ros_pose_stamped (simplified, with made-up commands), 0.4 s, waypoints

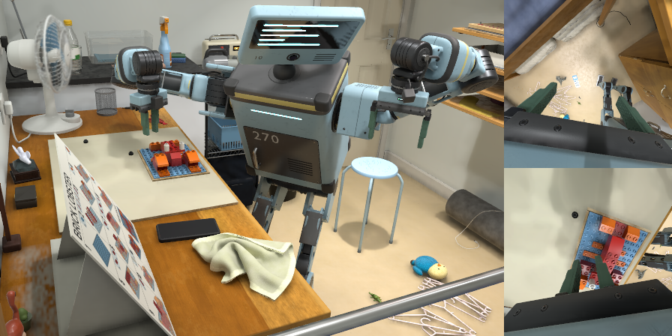R 356 -341 114, 0 0 -100, -98 19 0, 27. L 333 384 227, 0 0 -100, 0 -100 0, 110. Base. Camera 1498 500 645, -83 -36 -42, -41 91 5
right_pose: {position: {x: 0.3565, y: -0.3413, z: 0.1144}, orientation: {x: -0.636, y: 0.772, z: 0.002, w: 0.001}}
right_gripper: {position: 0.0265}
left_pose: {position: {x: 0.3333, y: 0.3842, z: 0.2268}, orientation: {x: 1.000, y: 0.000, z: 0.000, w: 0.000}}
left_gripper: {position: 0.1100}
base: {forward: 0.0000, left: 0.0000, turn_left: 0.000}

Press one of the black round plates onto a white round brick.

right_pose: {position: {x: 0.3531, y: -0.4172, z: 0.0836}, orientation: {x: -0.801, y: 0.598, z: 0.001, w: -0.002}}
left_pose: {position: {x: 0.3331, y: 0.3843, z: 0.2267}, orientation: {x: 1.000, y: 0.000, z: 0.000, w: 0.000}}
